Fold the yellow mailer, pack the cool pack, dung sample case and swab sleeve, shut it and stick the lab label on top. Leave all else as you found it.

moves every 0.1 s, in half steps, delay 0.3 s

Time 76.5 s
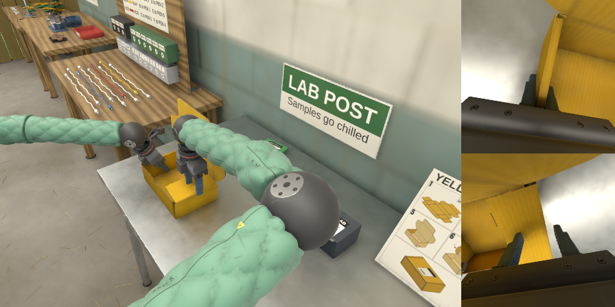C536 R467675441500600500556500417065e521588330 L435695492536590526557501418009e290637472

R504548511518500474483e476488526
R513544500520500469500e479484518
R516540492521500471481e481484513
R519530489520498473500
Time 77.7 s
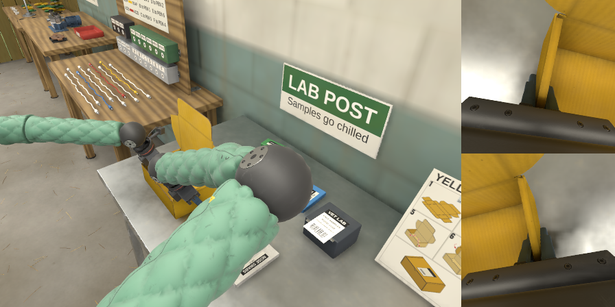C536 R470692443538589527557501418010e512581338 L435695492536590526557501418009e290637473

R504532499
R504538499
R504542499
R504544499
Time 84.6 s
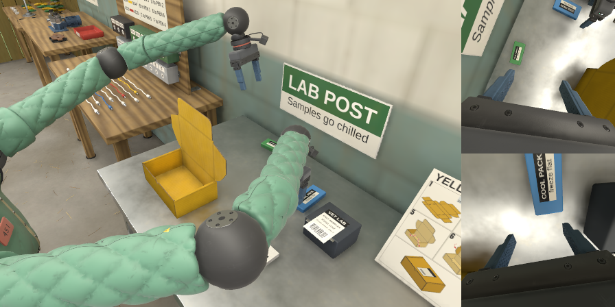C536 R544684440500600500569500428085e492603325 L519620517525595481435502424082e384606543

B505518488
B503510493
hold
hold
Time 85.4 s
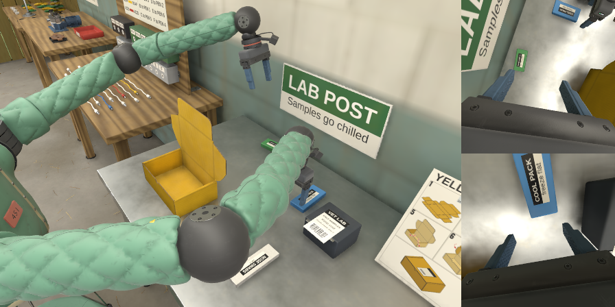C536 R546684439500600500564501423085e485602329 L526620517523595480430502429082e395606555

hold
hold
R516488515
R538480533500498500500
R547478547500496500500
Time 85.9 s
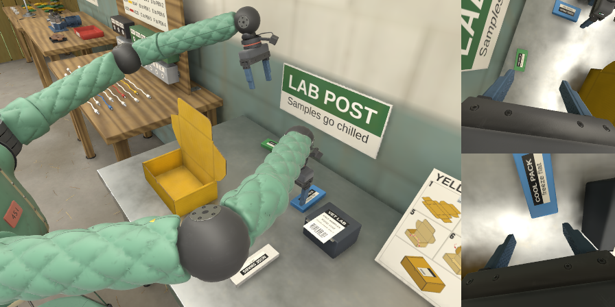C536 R546684439500600500564500423085e485603329 L526620517523595480430502429082e395606555

R551478545e504524592
R551480545499498498500e500524598
R542488540499498498500e500534592
R526510524e502542568 L497496497
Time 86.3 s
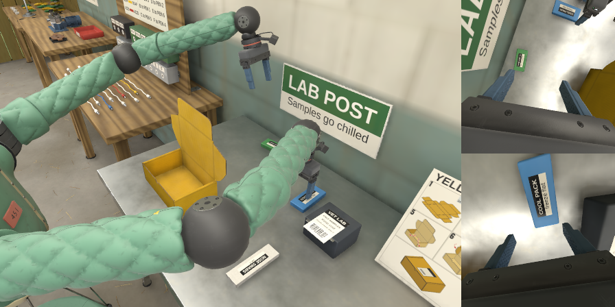C536 R553681445499600500565501424085e486605338 L526620517523595480430502429082e395606555

R511528507e503538542
R501524497
hold
hold
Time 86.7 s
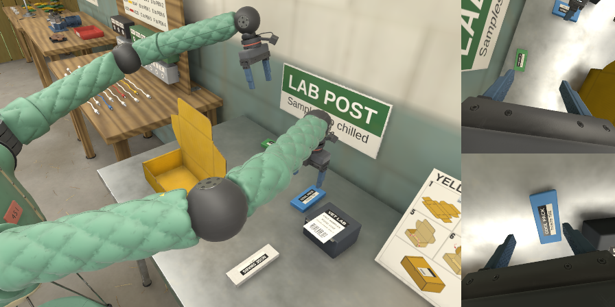C536 R562680454499600500566500425085e486607352 L526620517523595480430502429082e395606555

hold
hold
R499498498
R502506489500500500497
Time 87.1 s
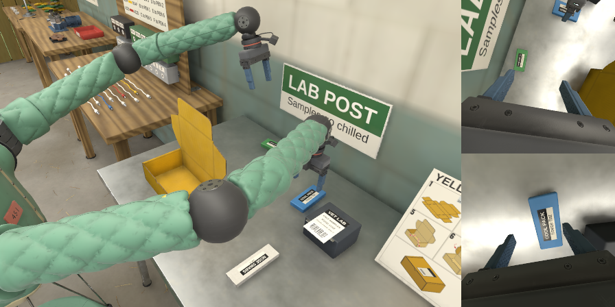C536 R562683454500600500566500425085e486609352 L526620517523595480430502429082e395606555

R507522474500502500500
R510540469
R506552476502502499497
R501548487e506542517
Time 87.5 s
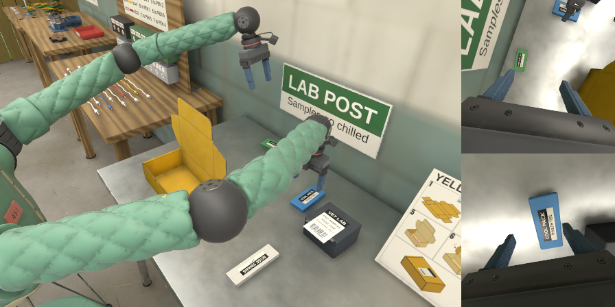C536 R562684453500600500566500425085e486609352 L526620517523595480430502429082e395606555

R500536494500500500497e503536526
R497518499e502528529
R497504499500500500497
hold
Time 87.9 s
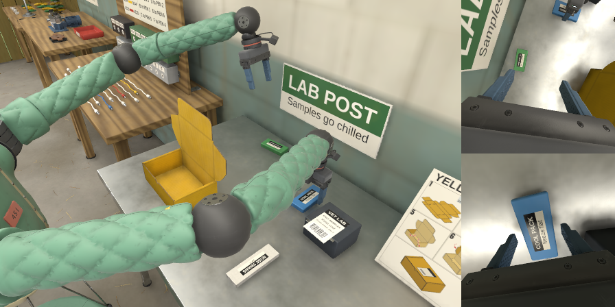C536 R564695449500600500565500424079e488614348 L526620517523595480430502429082e395606555

R499496496500500500497
hold
R499498498500500500497
R499498498
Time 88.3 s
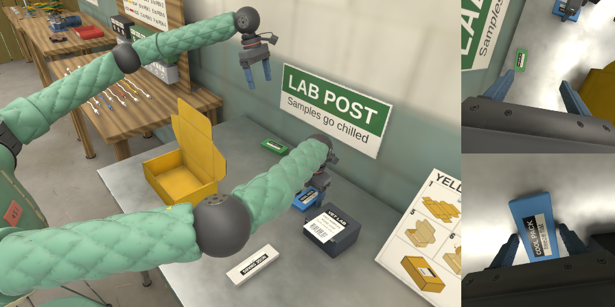C536 R564697449500600500565500424073e488615349 L526620517523595480430502429082e395606555

R499496498500500500497
R499496496
R497496497502500499497
hold
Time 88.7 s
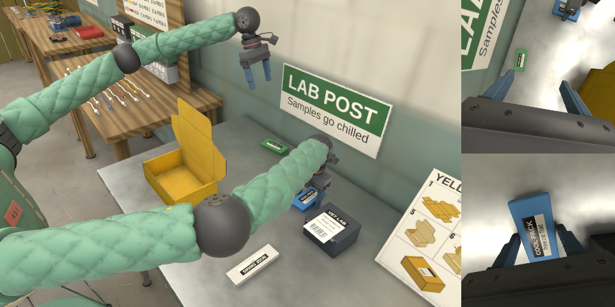C536 R564698449499600500565500424067e488615349 L526620517523595480430502429082e395606555

R499496498500500500497
hold
R499498498500500500497
hold
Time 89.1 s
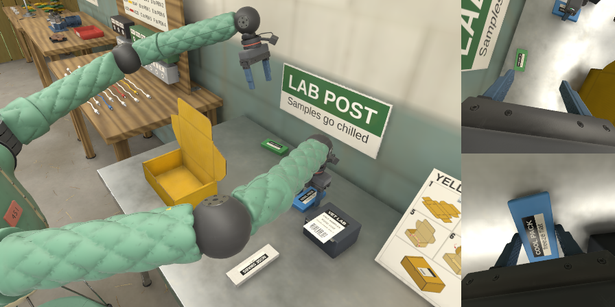C536 R564697449500600500565501424061e488615349 L526620517523595480430502429082e395606555

hold
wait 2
R497472497
R494444496
R480418497e496474506
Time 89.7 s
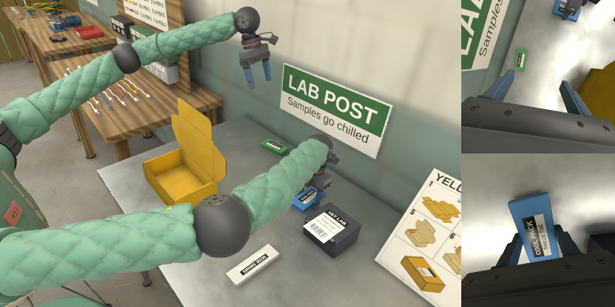C536 R564697449499600500565500424058e488616349 L526620517523595480430502429082e395606555

R458406496e493462494
R438404495499502498500e491454482
R427412493500502500500e491458476
R423416492e489458476
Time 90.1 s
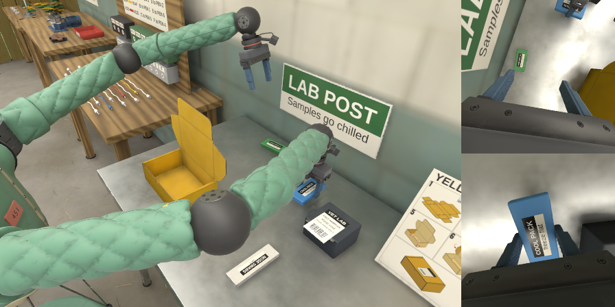C536 R561686448500600500565500424058e487610347 L526620517523595480430502429082e395606555

R424418492501502502500e490464480
R423416492e489462481
R421416493e487462483
R419414494500502500500e486462486
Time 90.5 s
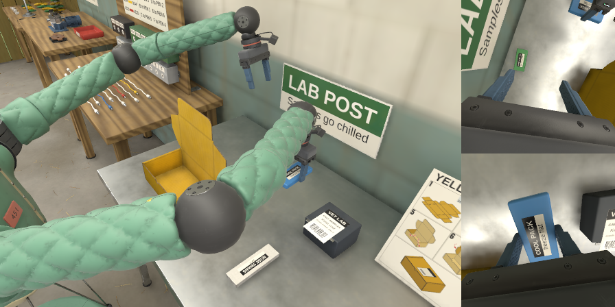C536 R546667447500600500564500423058e484597337 L526620517523595480430502429082e395606555

R421414495e486464490
R423416492e486466490
R421414493499502503500e484466491
R423418494e483466495
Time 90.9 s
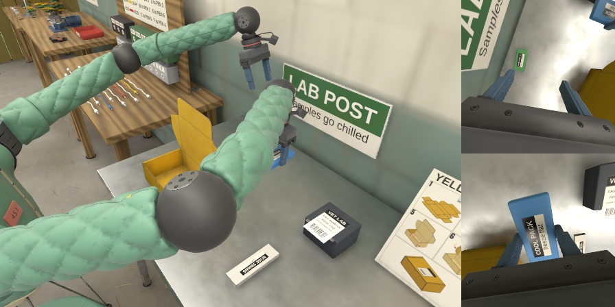C536 R529649446501600500563500423058e480585329 L526620517523595480430502429082e395606555

R421414495e482464496
R419418494e482466496
R413422496500502500500e482468498
R409434502e484470502
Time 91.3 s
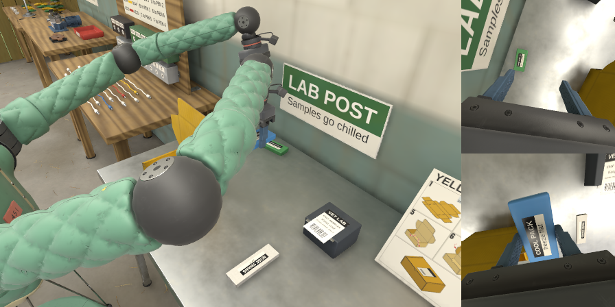C536 R513632445500600500563500422058e475575324 L526620517523595480430502429082e395606555

R404444506501502502500e484470508
R397456510e485474512
R392468514e487476518
R390480519500502500500e488478526
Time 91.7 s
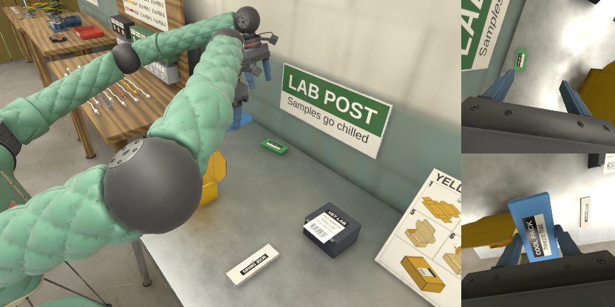C536 R494617446501600500562500421058e469565321 L526620517523595480430502429082e395606555

R393490522e490482531
R395504526e495486538
R398520529501502502500e498490546
R413542535e505500554
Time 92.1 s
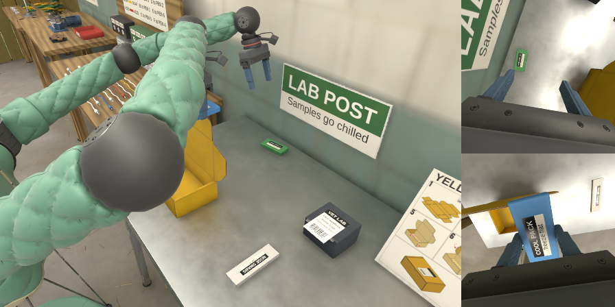C536 R471611450501600500561500421058e464557322 L526620517523595480430502429082e395606555

R429562539e512512562
R453580539500502500500e520524565
R472594538e526536565
R486600537501502502500e528544564
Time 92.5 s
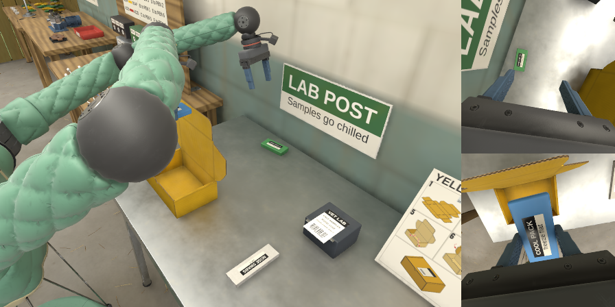C536 R450618457500600500560500420058e462553330 L526620517523595480430502429082e395606555

R495600538e527546562
R497600537e528550564
R497598537e528552564
R498602535502502499500e524556566
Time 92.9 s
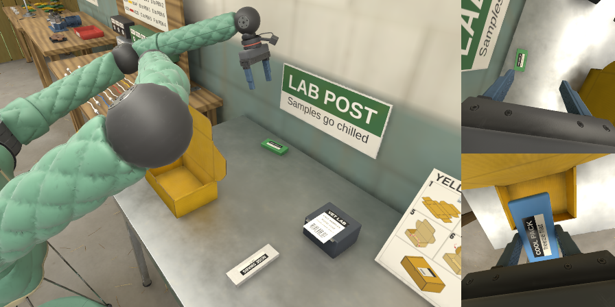C536 R445639466500600500559500419058e465557343 L526621517523595480430502429082e395606555

R497596533e523556562
R497574520e519548546
R499550509
R499522498
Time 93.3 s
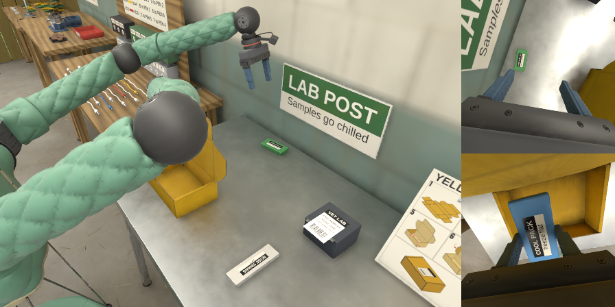C536 R445662475500600500558500419058e470566356 L526620517523595480430502429082e395606555

R499502496
hold
hold
hold
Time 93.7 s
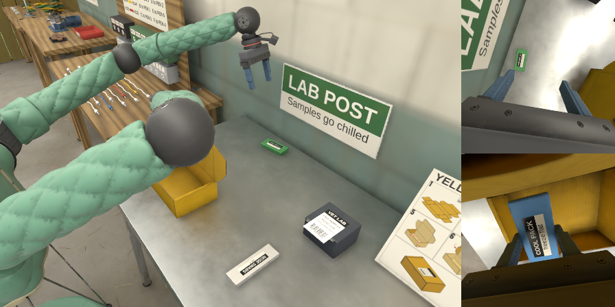C536 R445672477500600500558500419058e472572362 L526620517523595480430502429082e395606555

hold
hold
R497494497
hold
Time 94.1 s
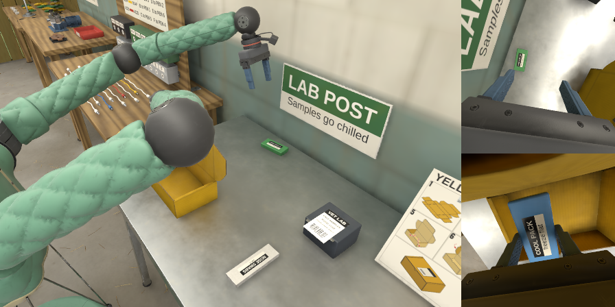C536 R445672477500600500558500419058e472572362 L526620517523595480430502429082e395606555

R499494496
hold
hold
R499520496500502500500
R497544497
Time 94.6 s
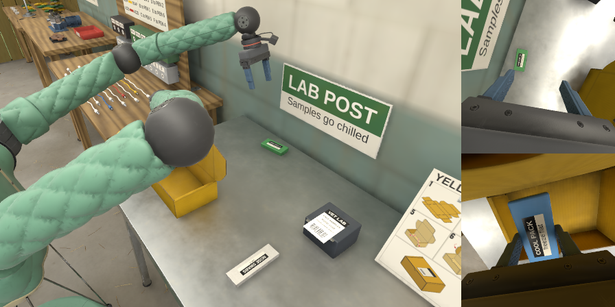C536 R445672477500600500558500419058e472572361 L526620517523595480430502429082e395606555

R497570499e515544529
R499580498e514546531
R499580496
R499562496
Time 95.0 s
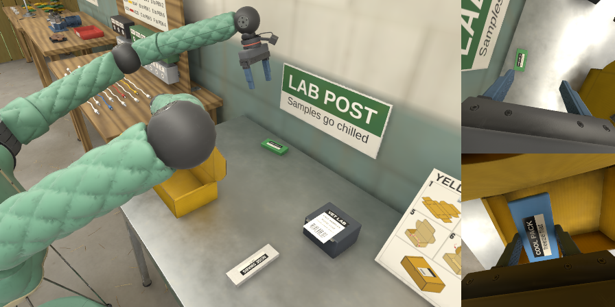C536 R444677477500600500557500418058e473574363 L526620517523595480430502429082e395606555

R499540498
R499520498500500500513
hold
hold
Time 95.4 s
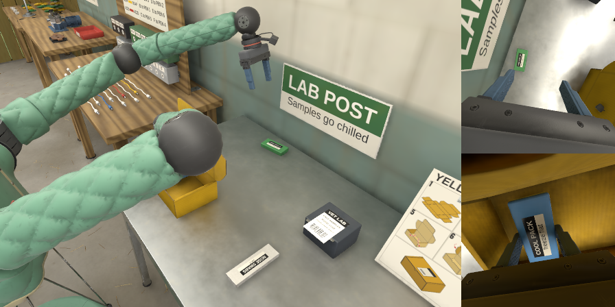C536 R445692477500600500557500418058e476582367 L526620517523595480430502429082e395606555

hold
hold
R499498498
hold
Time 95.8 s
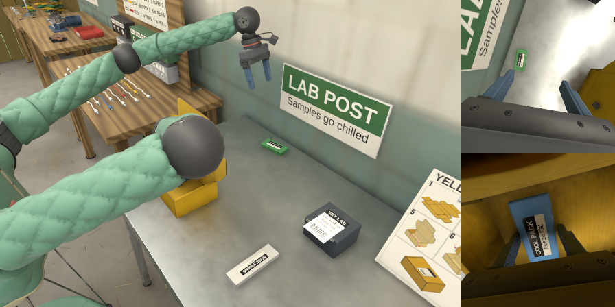C536 R444696477500600500557500418071e476584368 L526620517523595480430502429082e395606555

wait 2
R499462496e497490497 L504512499
R499426498e491472486 L510534503
R499402498e489466481 L518562508
R502396493e490468474 L526584514501498502500
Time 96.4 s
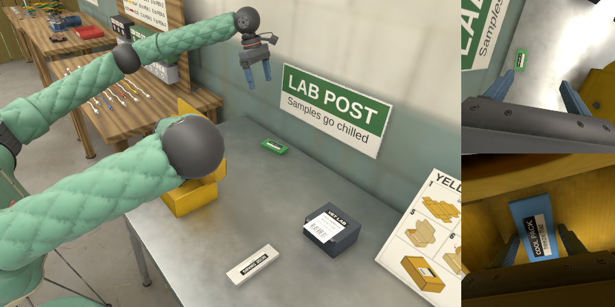C536 R444696477499600500557500418071e476584368 L526621517523595480430502429082e395606555

R520410469 L531594514
R540438440 L529596515
R556468420e515506413 L531596514500500500500e528552483
R563488411500498500500e515514409 L531594514e531548480
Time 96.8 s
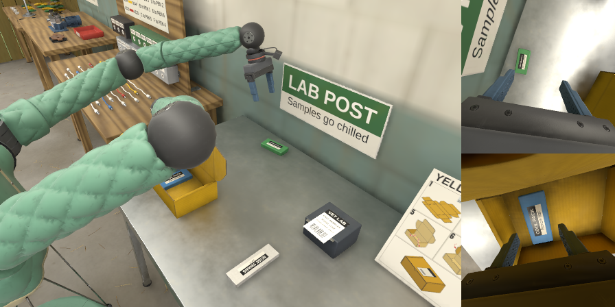C536 R445675476500600500557500418071e473574363 L531636520522595480430501429082e397612555

R566498407e513520408 L529592515501498502500e534550477
R566498407e510524407 L527594516e535554472
R566498407499498498500e508526407 L525594514e535554472
R565498405e505528409 L522590513500500500500e532552471
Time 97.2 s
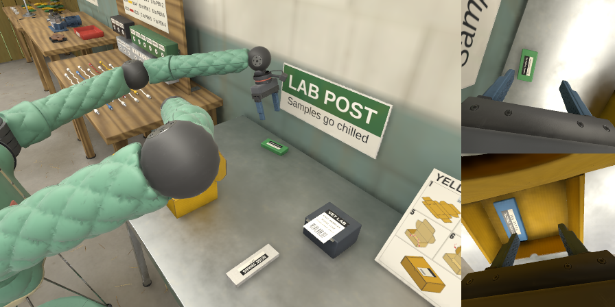C536 R458670459499600500558501419071e474572343 L538658524522595480430501428082e401622553

R565500405e501530410 L513570506e527542475
R565504405e500534413 L504546500
R565506410500498500500e498534420 L499518498
R565510410e496534425
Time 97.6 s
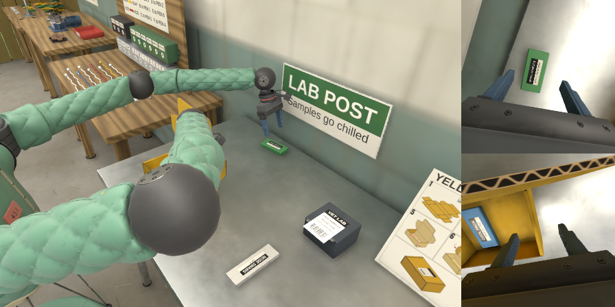C536 R472670439500600500559500419071e475575321 L543678527521596480430500428082e405631551

R564516408e493536428 L497496499
R563522411e493540434
R564528412498498501500e494544438
R562528415e493540447
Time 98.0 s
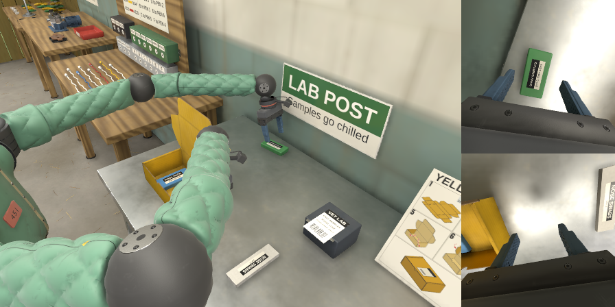C536 R487672419500600501560501420071e472581300 L544683527521596480430500428082e405634550

R562532413e491540448
R561530416499500498500e492544450
R550526428499498498500e494538462
R539520443e495526476
